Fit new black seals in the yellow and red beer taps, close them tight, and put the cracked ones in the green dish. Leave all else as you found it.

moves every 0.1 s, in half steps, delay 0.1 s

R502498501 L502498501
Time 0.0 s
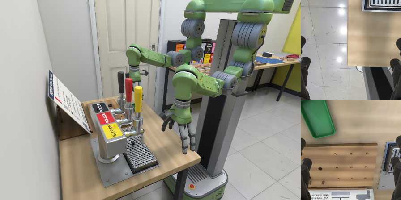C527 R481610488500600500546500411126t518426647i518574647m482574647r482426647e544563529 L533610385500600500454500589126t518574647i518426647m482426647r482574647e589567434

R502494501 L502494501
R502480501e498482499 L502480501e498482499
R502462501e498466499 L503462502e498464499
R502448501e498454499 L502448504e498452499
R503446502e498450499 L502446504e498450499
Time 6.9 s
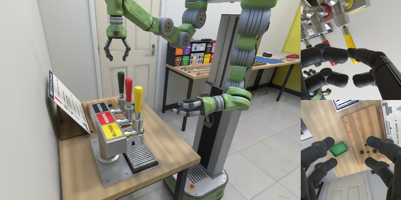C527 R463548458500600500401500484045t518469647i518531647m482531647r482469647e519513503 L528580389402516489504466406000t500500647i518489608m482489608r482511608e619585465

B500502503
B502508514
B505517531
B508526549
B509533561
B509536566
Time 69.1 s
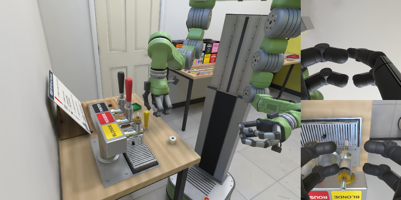C527 R509585393500600500547500412035t519474630i518525630m482525630r482475630e544546459 L575580347409516461532466412000t500500647i518489608m482489608r482511608e640585447

R467464476e474464469
R455460475e467456467
R434464477e459450469
R419478484
R429508496
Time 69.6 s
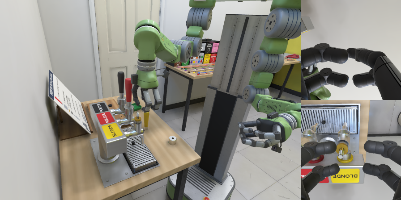C527 R495577386501600501547500412035t519474630i518525630m482525630r482475630e533533450 L575580347409516461532466412000t500500647i518489608m482489608r482511608e640586447

R454532507
R478540511
R495528507
R503516503
hold
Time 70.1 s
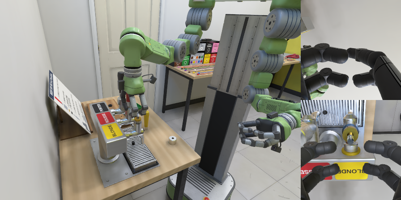C527 R488584387501600500547500412035t519474630i518525630m482525630r482475630e530536450 L575580347409516461532466412000t500500647i518489608m482489608r482511608e640586447

hold
hold
R501510504
R501520504
R501528504
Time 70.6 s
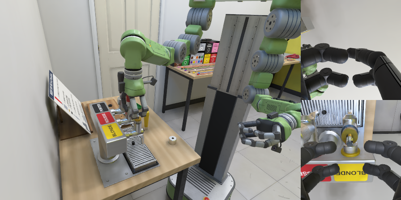C527 R488586387500600500547500412035t519474630i518525630m482525630r482475630e530537450 L575580347409516461532466412000t500500647i518489608m482489608r482511608e640586447

R501526504
R501522504
R501518504
R501510504
hold
